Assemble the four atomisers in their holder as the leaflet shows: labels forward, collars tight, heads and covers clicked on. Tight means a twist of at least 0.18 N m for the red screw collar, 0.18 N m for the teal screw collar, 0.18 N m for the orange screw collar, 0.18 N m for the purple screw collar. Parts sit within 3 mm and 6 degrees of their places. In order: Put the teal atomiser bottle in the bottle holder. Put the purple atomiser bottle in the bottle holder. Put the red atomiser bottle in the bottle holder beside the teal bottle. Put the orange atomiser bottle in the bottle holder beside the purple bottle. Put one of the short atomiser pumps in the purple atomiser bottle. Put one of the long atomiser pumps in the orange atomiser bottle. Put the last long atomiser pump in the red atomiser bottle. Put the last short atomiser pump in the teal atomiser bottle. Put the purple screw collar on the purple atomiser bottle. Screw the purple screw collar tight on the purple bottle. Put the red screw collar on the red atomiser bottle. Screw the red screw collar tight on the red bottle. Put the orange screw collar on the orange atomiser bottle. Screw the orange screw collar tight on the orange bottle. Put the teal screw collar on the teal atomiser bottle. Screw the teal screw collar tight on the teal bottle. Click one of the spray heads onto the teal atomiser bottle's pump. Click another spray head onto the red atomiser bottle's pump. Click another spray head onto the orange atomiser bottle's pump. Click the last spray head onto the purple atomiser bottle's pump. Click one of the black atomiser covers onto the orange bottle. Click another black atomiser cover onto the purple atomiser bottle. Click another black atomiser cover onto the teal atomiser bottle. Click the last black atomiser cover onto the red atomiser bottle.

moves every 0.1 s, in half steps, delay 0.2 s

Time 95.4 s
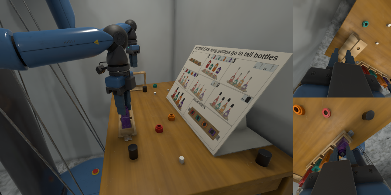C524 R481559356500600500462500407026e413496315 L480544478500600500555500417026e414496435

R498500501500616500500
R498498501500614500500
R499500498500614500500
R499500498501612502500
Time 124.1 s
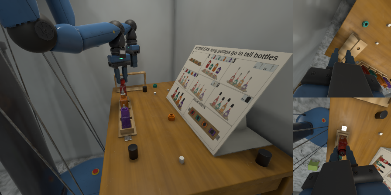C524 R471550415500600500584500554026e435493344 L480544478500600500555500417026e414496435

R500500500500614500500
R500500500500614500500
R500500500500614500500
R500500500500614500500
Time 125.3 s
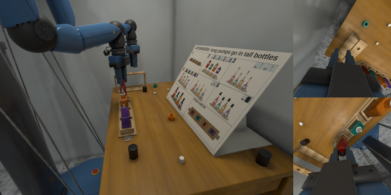C524 R471551415500600500445500417026e435493344 L480544478500600500555500417026e414496435

R500500500500612500500
R500500500500600500500
R500500500500582500500
R498500501500546500500
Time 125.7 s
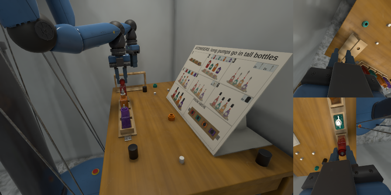C524 R471551415500600500401500488026e435493344 L480544478500600500555500417026e414496435

R498500501500516500500
hold
hold
R500500500500500500510
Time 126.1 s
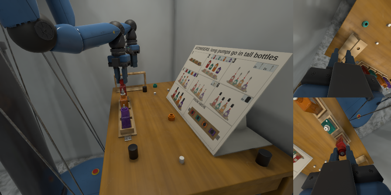C524 R471551415500600500403500526026e435493344 L480544478500600500555500417026e414496435

R500500500500500500509
hold
hold
R499498498500494500500
R499498498500468500500
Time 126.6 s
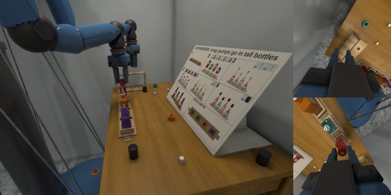C524 R470551415500600500404500527036e435493344 L480544478500600500555500417026e414496435

R500500500500438500500
R500500500500414500500
R500500500500400500500
R500500500500394500500
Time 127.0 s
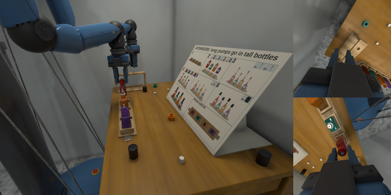C524 R470551415500600500400500510035e435493344 L480544478500600500555500417026e414496435

R500500500500394500500
R500500500500394500500
R500500500500394500500
R500498500500394500500
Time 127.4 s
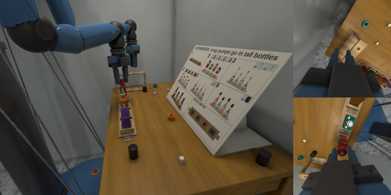C524 R470551415500600500428500430035e435493344 L480544478500600500555500417026e414496435

R500498500500394500500
R499500498500394500500
R499500498500392500500
R500500500499392498500
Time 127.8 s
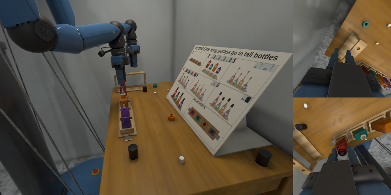C524 R471551415500600500502500400035e435493344 L480544478500600500555500417026e414496435

R500500500499394498500
R500500500500394500500
R500498500500394500500
R500498500500394500500
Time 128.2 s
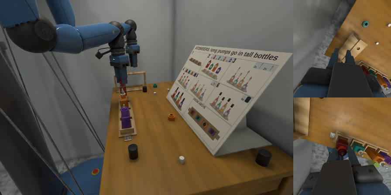C524 R470551415501600500574500433035e435493343 L480544478500600500555500417026e414496435

R500500500500394500500
R500500500500394500500
R500500500500392500500
R500500500499392498500
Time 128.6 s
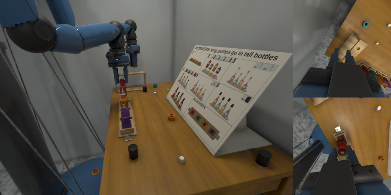C524 R470551415500600501600500508035e435493343 L480544478500600500555500417026e414496435

R500500500499394498500
R500498500500394500500
R500498500500394500500
R500500500500394500500
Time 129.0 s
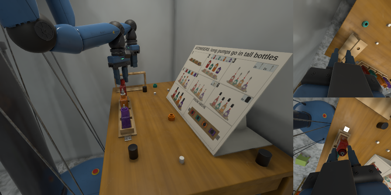C524 R470551415500600500562500579035e435493344 L480544478500600500555500417026e414496435

R499500498500394500500
R500500500500394500500
R500500500500396500500
R500500500500406500500
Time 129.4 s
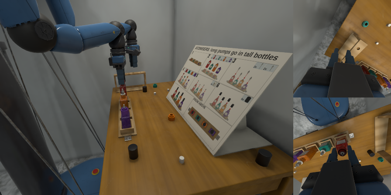C524 R470551415500600500485500599035e435493344 L480544478500600500555500417026e414496435

R499500498500424500500
R500498500500456500500
R500498500
hold
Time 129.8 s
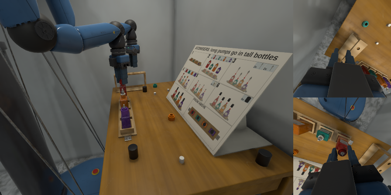C524 R470551415500600500424500566035e435493344 L480544478500600500555500417026e414496435

hold
R500500500500500500465
hold
hold
hold
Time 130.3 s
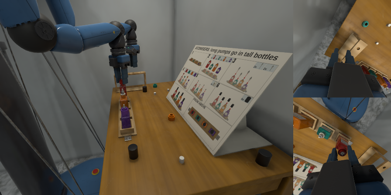C524 R470551415500600500420500561035e435493344 L480544478500600500555500417026e414496435

hold
hold
R500500500500518500500
R500500500500552500500
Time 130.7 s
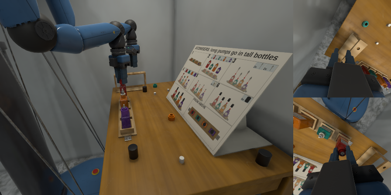C524 R471551415500600500420500561026e435493344 L480544478500600500555500417026e414496435

R500500500500582500500
R500500500500602500500
R500500500500610500500
R500500500502614499500
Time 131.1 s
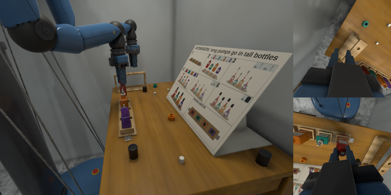C524 R471551415500600500447500585026e435493344 L480544478500600500555500417026e414496435

R500500500502614499500
R500500500500614500500
R500500500500616500500
R500500500500616500500
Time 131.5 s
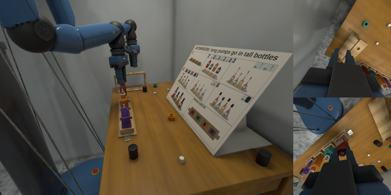C524 R470551415500600500540500592026e435493343 L480544478500600500555500417026e414496435

R500500500500614500500
R500500500500614500500
R500500500500616500500
R500500500500616500500
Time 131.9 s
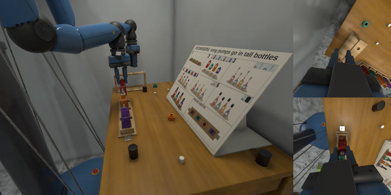C524 R470551415500600500596500527026e435493343 L480544478500600500555500417026e414496435

R500500500500614500500
R500500500500614500500
R500500500500616500500
R499500498500616500500
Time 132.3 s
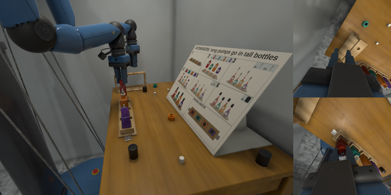C524 R470551415500600500582500443026e435493343 L480544478500600500555500417026e414496435

R499500498500614500500
R499500498500614500500
R500500500500614500500
R500500500498614501500
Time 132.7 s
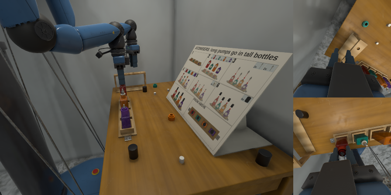C524 R470551415501600500508500400026e435493343 L480544478500600500555500417026e414496435

R500500500501616502500
R499500498500616500500
R499500498500614500500
R499500498500614500500
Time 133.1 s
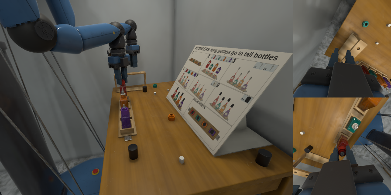C524 R471551415500600500428500431026e435493344 L480544478500600500555500417026e414496435

R500500500501608502500
R500500500501592502500
R498500501500564500500
R498500501500530500500
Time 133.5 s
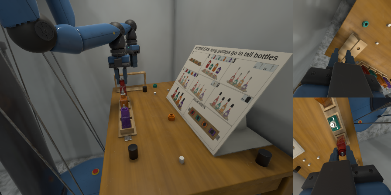C524 R471552415500600500400500507026e435493344 L480544478500600500555500417026e414496435

hold
hold
R500498500500500500510
R500498500500500500509
hold
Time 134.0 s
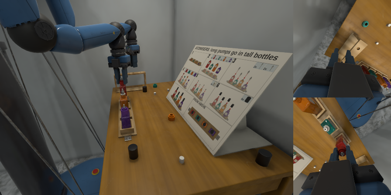C524 R470552415500600500404500527026e435493344 L480544478500600500555500417026e414496435

hold
R500500500500494500500
R500500500500468500500
R499500498500438500500
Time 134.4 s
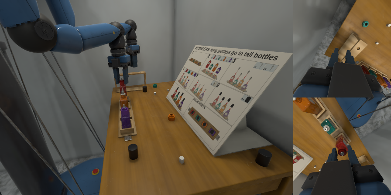C524 R470551415500600500404500527035e435493344 L480544478500600500555500417026e414496435

R499500498500414500500
R500500500500400500500
R500500500500394500500
R500500500500394500500
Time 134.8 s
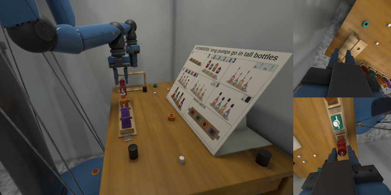C524 R470552415500600500403500475035e435493344 L480544478500600500555500417026e414496435

R500500500500394500500
R500498500498394501500
R500498500498394501500
R500500500500392500500
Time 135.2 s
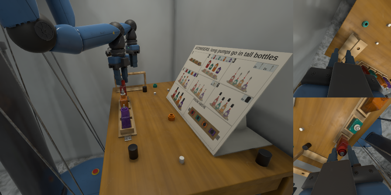C524 R470552415500600500452500412035e435493343 L480544478500600500555500417026e414496435

R500500500500392500500
R500500500500394500500
R500500500500394500500
R499500498500394500500
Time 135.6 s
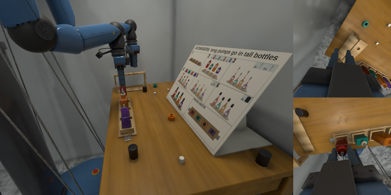C524 R471552415500600500532500405035e435493344 L480544478500600500555500417026e414496435

R500498500500394500500
R500498500500394500500
R500500500500392500500
R500500500500394500500
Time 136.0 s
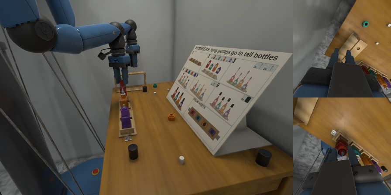C524 R471551415500600500591500458035e435493344 L480544478500600500555500417026e414496435

R500500500500394500500
R500500500500394500500
R499500498500394500500
R499498498500392500500
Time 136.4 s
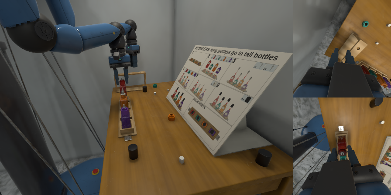C524 R471552415500600500593500538035e435493344 L480544478500600500555500417026e414496435

R500498500500392500500
R500500500502394499500
R500500500502394499500
R500500500500394500500
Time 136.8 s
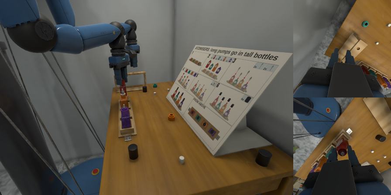C524 R470551415500600500535500594035e435493344 L480544478500600500555500417026e414496435

R500500500500394500500
R500500500500396500500
R500500500500406500500
R500498500500424500500
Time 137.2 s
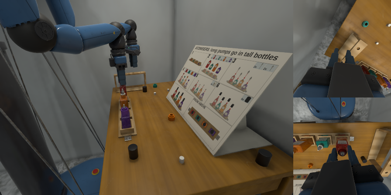C524 R470552415499600500456499590035e435493343 L480544478500600500555500417026e414496435

R500498500500456500500
hold
hold
hold
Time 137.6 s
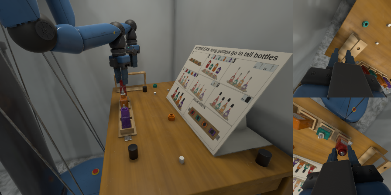C524 R471551415499600500420500561035e435493344 L480544478500600500555500417026e414496435

R500500500502500499465
hold
hold
hold
hold
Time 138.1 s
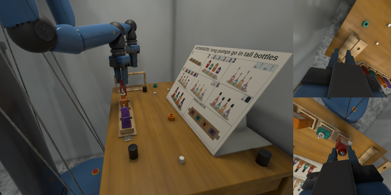C524 R471552415500600500420500561035e435493343 L480544478500600500555500417026e414496435

hold
R499500498498518501500
R499500498498552501500
R500500500500582500500
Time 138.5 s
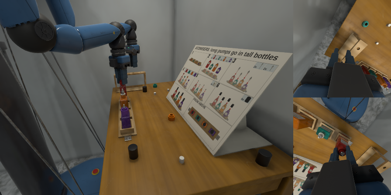C524 R471552415500600501420500561026e435493343 L480544478500600500555500417026e414496435

R500500500500600500500
R500500500500610500500
R500500500500614500500
R500500500500616500500
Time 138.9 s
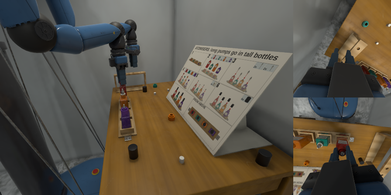C524 R471552415500600500465500594026e435493343 L480544478500600500555500417026e414496435

R500500500500616500500
R500500500500614500500
R500500500500614500500
R500500500500616500500
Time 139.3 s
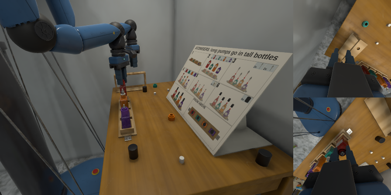C524 R471552415500600500550500586026e435493343 L480544478500600500555500417026e414496435

R500500500500614500500
R500500500500614500500
R500500500500616500500
R500500500500616500500
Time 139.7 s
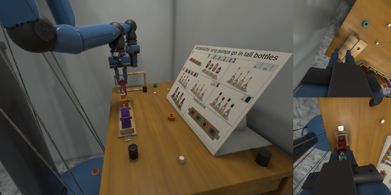C524 R471552415500600500599500516026e435493343 L480544478500600500555500417026e414496435

R500500500500614500500
R500500500500614500500
R500500500500616500500
R500500500500614500500
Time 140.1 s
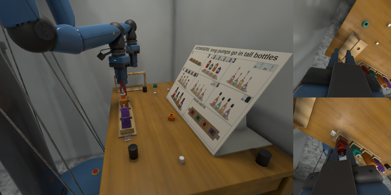C524 R471552415500600500575500434026e435493344 L480544478500600500555500417026e414496435

R500500500500614500500
R500500500500616500500
R500500500500616500500
R499500498500614500500
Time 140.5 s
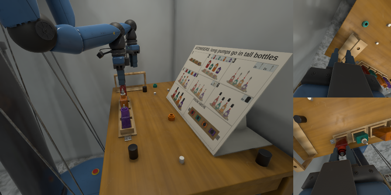C524 R471552415500600500497500400026e435493344 L480544478500600500555500417026e414496435

R499500498500614500500
R500500500500614500500
R500500500500614500500
R500500500500608500500
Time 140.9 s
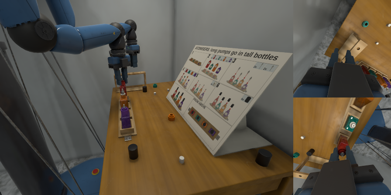C524 R471552415500600500421500439026e435493344 L480544478500600500555500417026e414496435

R500500500500594500500
R500500500500566500500
R500500500500528500500
R499500498500506500500
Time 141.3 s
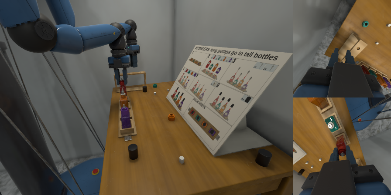C524 R471552415500600500401500515026e435493344 L480544478500600500555500417026e414496435

hold
hold
hold
R500500500500500500510
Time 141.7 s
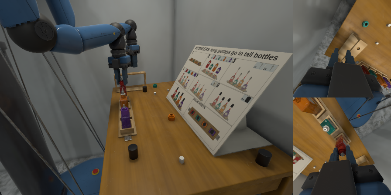C524 R471552415500600500404500527026e435493343 L480544478500600500555500417026e414496435

hold
hold
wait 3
R500498500500494500500
R500498500500468500500
